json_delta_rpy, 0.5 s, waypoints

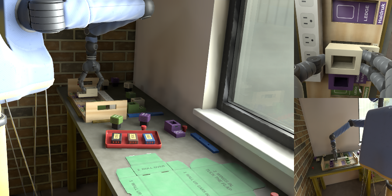R 678 59 963, 0 0 -100, -82 58 0, 66, tips 0 -44 176, 15 44 178, -15 44 178. Base. Camera -875 -1302 1518, 82 50 -28, 53 -84 6

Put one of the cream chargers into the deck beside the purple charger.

{"arm": {"position": {"x": 0.4, "y": -1.8, "z": -27.4}, "rotation": {"roll": 0.5, "pitch": -0.1, "yaw": 0.0}, "grip": 0.34, "thumb": {"thumb_x": 0.0, "thumb_y": 23.6, "thumb_z": -5.5}, "index": {"index_x": 0.0, "index_y": -20.5, "index_z": -4.0}, "middle": {"middle_x": 0.0, "middle_y": -20.5, "middle_z": -4.0}}, "base": {"forward": 0.0, "left": 0.1, "turn_left": 0.0}}
